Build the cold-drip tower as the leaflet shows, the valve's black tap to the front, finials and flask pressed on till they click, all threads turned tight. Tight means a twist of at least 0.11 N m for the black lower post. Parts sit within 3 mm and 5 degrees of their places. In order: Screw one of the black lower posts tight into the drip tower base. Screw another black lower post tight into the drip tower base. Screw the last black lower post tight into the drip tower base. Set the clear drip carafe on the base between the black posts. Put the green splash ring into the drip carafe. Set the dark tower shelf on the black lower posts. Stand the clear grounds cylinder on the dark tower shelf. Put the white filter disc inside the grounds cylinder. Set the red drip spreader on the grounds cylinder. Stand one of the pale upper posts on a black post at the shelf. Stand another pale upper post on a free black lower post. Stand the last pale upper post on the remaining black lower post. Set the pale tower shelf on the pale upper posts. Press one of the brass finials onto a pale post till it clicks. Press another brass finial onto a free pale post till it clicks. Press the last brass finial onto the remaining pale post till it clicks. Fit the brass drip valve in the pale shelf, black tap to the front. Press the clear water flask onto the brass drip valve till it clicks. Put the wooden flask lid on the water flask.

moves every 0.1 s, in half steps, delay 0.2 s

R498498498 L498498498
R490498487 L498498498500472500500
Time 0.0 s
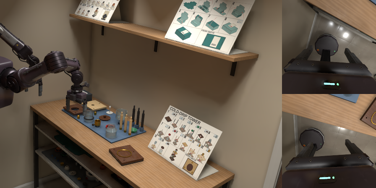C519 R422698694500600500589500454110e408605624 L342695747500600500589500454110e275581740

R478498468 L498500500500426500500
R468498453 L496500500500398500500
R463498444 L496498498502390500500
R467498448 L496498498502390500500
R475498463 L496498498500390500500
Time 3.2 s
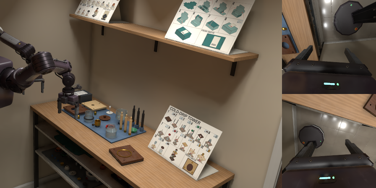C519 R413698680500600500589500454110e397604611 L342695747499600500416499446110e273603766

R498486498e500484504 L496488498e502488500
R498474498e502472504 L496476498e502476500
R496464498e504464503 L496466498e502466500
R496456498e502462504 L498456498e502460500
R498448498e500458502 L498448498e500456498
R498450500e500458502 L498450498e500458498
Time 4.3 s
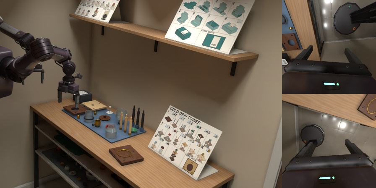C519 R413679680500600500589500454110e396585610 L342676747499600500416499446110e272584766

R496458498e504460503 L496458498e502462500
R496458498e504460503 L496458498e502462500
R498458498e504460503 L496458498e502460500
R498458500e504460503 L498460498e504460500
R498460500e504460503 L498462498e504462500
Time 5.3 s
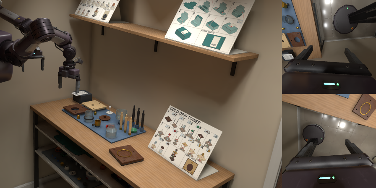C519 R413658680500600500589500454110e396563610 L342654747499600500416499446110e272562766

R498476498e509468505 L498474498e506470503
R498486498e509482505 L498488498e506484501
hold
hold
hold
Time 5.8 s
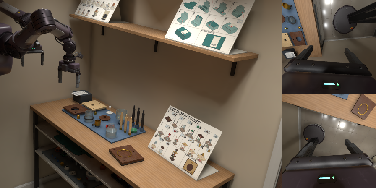C519 R413651680500600500589500454110e397556611 L342648746499600500416499446110e273556766

hold
hold
B501499498
B504496491
B508492482
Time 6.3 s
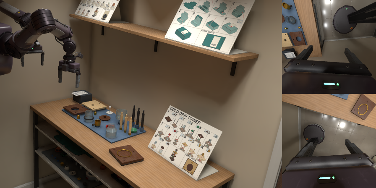C519 R413651680500600500589500454110e396556611 L342648746499600500416499446110e273556766

B512488473
B515484465
B518480457
B521477449
L498498496 B524474442
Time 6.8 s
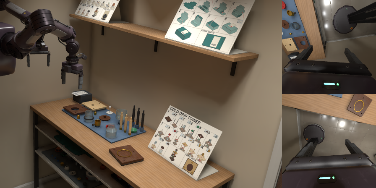C519 R422651671500600500584500445110e400556602 L357648744500600500411499454110e294556771

B527472436
B529469432
B530467427
B531465424
B532464421
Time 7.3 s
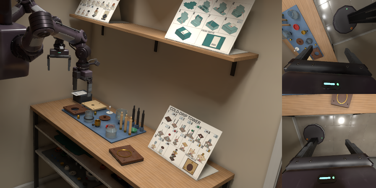C519 R440651644500600500569500427110e402556582 L395648731499600500403499477110e342556772

B532463420
B532463420
R494498499 B532463420
B532464422
B531465424
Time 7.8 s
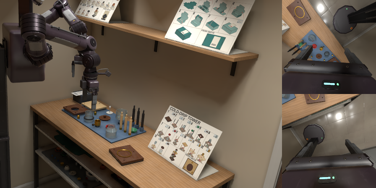C519 R454651605500600500543500410110e397556558 L436648702499600500400499507110e398556757

B530467428
B528469432
B526472438
B523475444
B520478451
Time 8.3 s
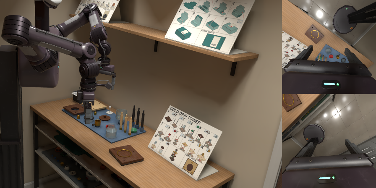C519 R455651571500600500519500402110e390556542 L463648669499600500405499532110e435556735

B518481458
B515485466
B511489474
B507493483
B503497492
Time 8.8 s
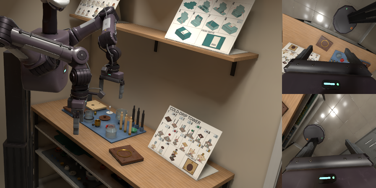C519 R451651546500600500500500400110e381556529 L477648640499600501413499550110e463556710

hold
hold
hold
hold
hold
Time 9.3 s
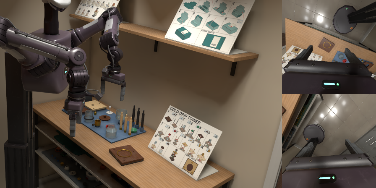C519 R449651544500600500498500400110e380556528 L477648638500600500414500551110e465556708

L522508512500492500500
L544516527500482500460
L565524538500474500460
L582530548500468500460
L589534552500466498500
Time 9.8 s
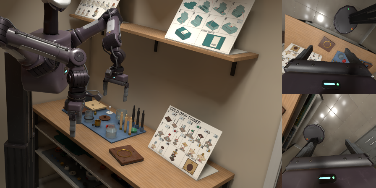C519 R450651543500600500498500400110e380556528 L485650640499600501410499544110e466559710

L589534552500464498460e513526507
L585534552500464498460e513526505
L581534553500464498460e514530502
L575534555500464498470e514532502
L572536560500464498500e514534500
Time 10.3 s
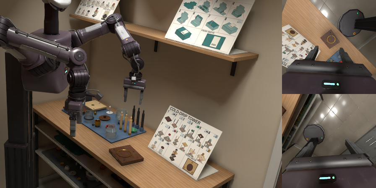C519 R450651544500600500498500400110e380556528 L507659653499600500401499515064e469565713

L566536563500464500500
L562534565500462500500
L554534566500462498500
L547536569500464498500
L537536572500464498500
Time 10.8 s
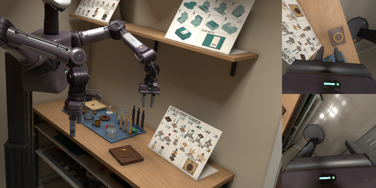C519 R450651544500600500498500400110e380556528 L529670670499600500403499476034e473576715

L531534575500464498500
L524534580500464500500
L518534582500464500500
L510536583500464498500
L502536586500464498500
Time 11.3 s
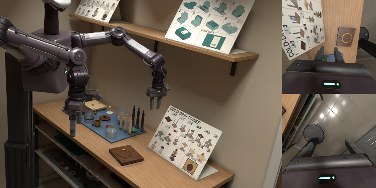C519 R450651544500600500498500400110e380556528 L539680690499600500417499444034e474585720

L495534589500464500500
L489534592502464500500
L483536593500464500500
L479536595500462500500
L474534598500464500500
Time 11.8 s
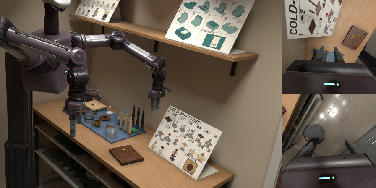C519 R450651544500600500498500400110e380556528 L539691714500600500441500419034e471593732

L468534599500464498500
L466534599500464498500
L465532595500466500500
L466530585502470500500
L470524572502474500500
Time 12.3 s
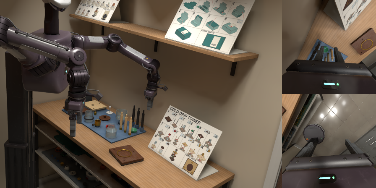C519 R450651544500600500498500400110e380556528 L532701741500600499472500404034e463600745

L478516553500480500500e493510509
L486510534500488500500e500504500
L492504515500494500500
L494500503
hold
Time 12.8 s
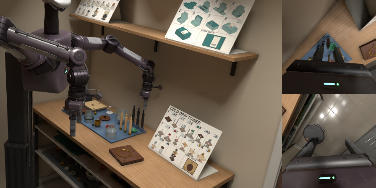C519 R450651544500600500498500400110e380556528 L527706757500600500491500400034e460602749

hold
hold
hold
L498498498
L496498497
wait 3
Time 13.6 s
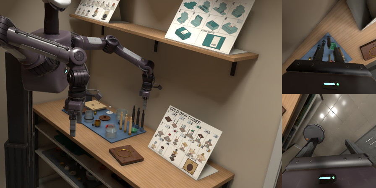C519 R450651544500600500498500400110e380556528 L526706757500600500491500400034e460602749

L496512500
L492530501
L492548501
L496560500
L498562500
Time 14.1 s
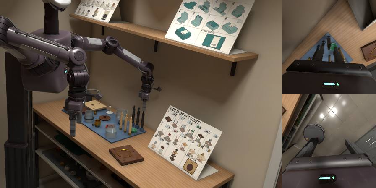C519 R450651544500600500498500400110e380556528 L526711757500600500491500400034e460604748

L498554498
L498540498
L496526500
L496512500
hold
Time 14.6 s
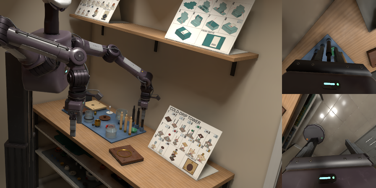C519 R450651544500600500498500400110e380556528 L526726757500600500491500400034e463615741

hold
L498496500500500498466
hold
L496498500
hold
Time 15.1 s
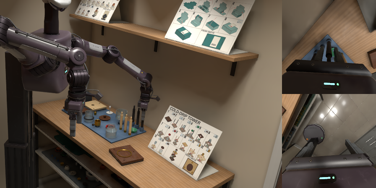C519 R450651544500600500498500400110e380556528 L526726757500600500491500400034e463616742

hold
hold
hold
hold
L498474498
L498452498
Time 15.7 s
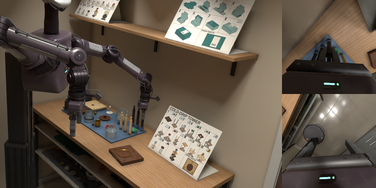C519 R450651544500600500498500400110e380556528 L526726757500600500491500400016e463616742

L495444495
L492450483500502500500
L490462453500506502500e497468510
L486474421500510502500e502474504
L484484403500514500500e500478500
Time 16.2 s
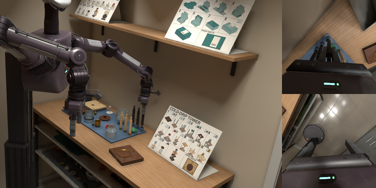C519 R450651544500600500498500400110e380557528 L525714752500600500489500401016e460606748

L485490395500516500500
L483496391500516500500
L483498391500514500500
L483500393500514500500
L483502393498516500500
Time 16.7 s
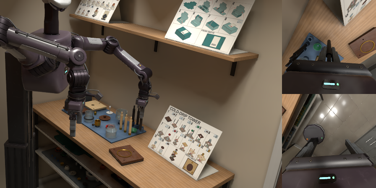C519 R450651544500600500498500400110e380556528 L521712724500600501476501403016e462603747

L483504395498516500500e529504458
L483506395500516500500e532504450
L483508395500514500500e533510444
L484512399500514500500
L485518411498514500500
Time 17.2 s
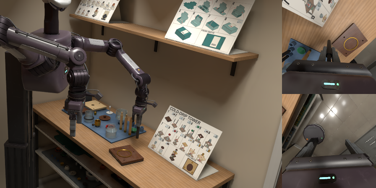C519 R450651544500600500498500400110e380556528 L517714694500600500462500408016e469605735

L487522429498510500500
L493524459500506498500
L496524482
L498516496
hold
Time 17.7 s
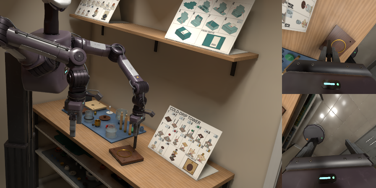C519 R450651543500600500498500400110e380556528 L514720677500600500454501411016e473610725

hold
hold
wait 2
L498498504
hold
hold
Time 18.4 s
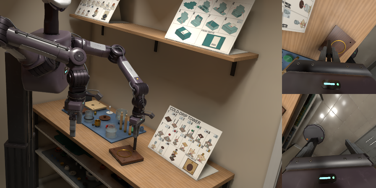C519 R450651543500600500498500400110e380556528 L514721677500600500454500411016e473610724

hold
R496498502 L496500502
L494500503
L494502503
L494504503500500502500
L494504503
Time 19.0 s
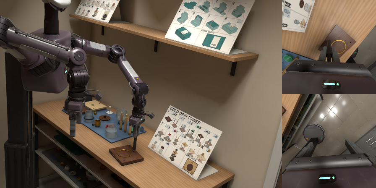C519 R450651544500600500498500400110e380556528 L514721678500600500454500411016e473611725

L496504500
L498506500
L498506502
L498506502
L498506502
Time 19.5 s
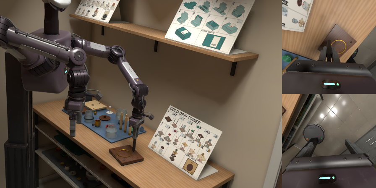C519 R450651544500600500498500400110e380556528 L513723678499600500454500411016e473612724

L496506502
hold
hold
hold
L498504502500546500500e507486487
L496504502500590500500
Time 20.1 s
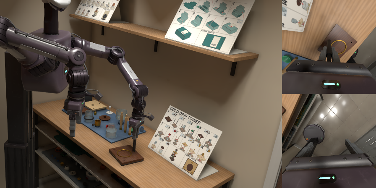C519 R449651544500600500498500400110e380556528 L513724678499600500454500411016e473612723

L496504502500604500500
L496504502500606500500
L496504502500608500500e505492489
L496504502500608500500
L496504502500606500500e501500494
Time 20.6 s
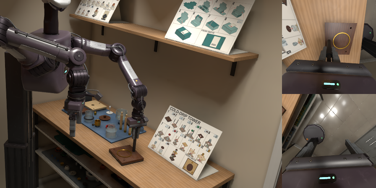C519 R450651544500600500498500400110e380556528 L514724678500600500407500464016e475607720

L496504502500606500500e500510498
L496504502500606500500e500506498
L496504502500606500500e502504496
L496504502500608500500e502506496
L496504502500608500500e500506498
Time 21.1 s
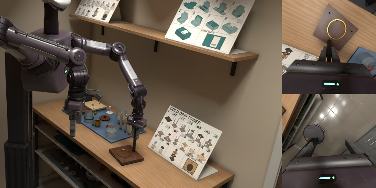C519 R449651544500600500498500400110e380556528 L514724678500600500425500567016e475606720

L496504502500606502500e500508496
L496504502500606502500e500506496
L496504502500606500500e502506496
L496504502500606500500e502506496
L496504502500606502500e501502492
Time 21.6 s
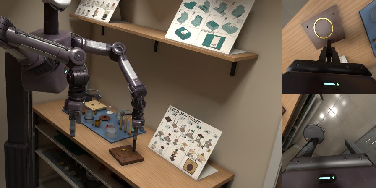C519 R449651544500600500498500400110e380556528 L514724678500600500516500599016e475606720

L496504502500608500500e503502492
L496504502500608500500e501502494
L496504502502608500500e501506494
L496504502502606500500e501506494
L496504502500606500500e503500492
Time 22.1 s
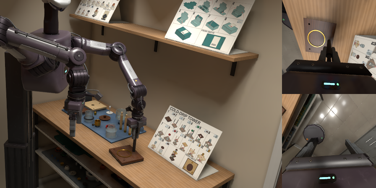C519 R450651544500600500498500400110e380556528 L514724678500600500592500540016e475606720

L496504502500606500500e505502489
L496504502502600500513
L496504502500564500500
L496504502500526500500
hold
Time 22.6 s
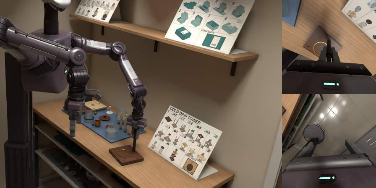C519 R450651544500600500498500400110e380556528 L514724678500600500586500450016e475604719

hold
hold
hold
L498498502
hold
